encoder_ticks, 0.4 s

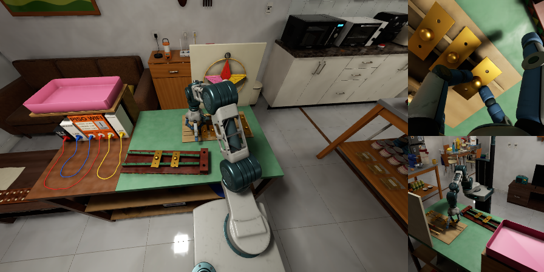R joints -4 -16 36 87 0 56 -71, 641 164 68, 0 0 -100, -2 100 0, 22, tips 0 -21 157, 104 0 153, 0 20 157, -105 0 152. Torso joints 578. Base. Camera 17 157 726, 64 -5 -77, -8 -100 0
2004,1861,2463,3043,2050,2686,1237,22,0,-21,157,104,0,153,0,20,157,-105,0,152,578,0,0,2048

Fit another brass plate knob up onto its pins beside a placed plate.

1983,1804,2301,3259,2051,2629,1345,7,0,-9,151,98,0,156,0,3,148,-98,0,156,578,0,0,2048
